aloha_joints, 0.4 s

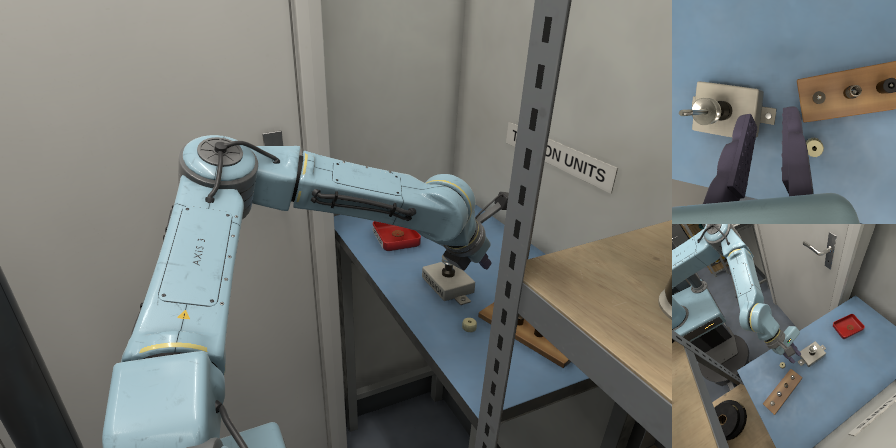R joints -79 73 -76 101 93 52 114, 599 354 115, 60 20 -78, 31 -95 -1, 23. Torso joints 523. Camera 126 -249 609, 28 83 -49, 94 -35 -5
[-1.371, 1.270, -1.324, 1.754, 1.618, 0.914, 1.985, 0.32, 0.523]

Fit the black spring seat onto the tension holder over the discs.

[-1.290, 1.324, -1.335, 1.834, 1.672, 0.892, 2.045, 0.32, 0.523]
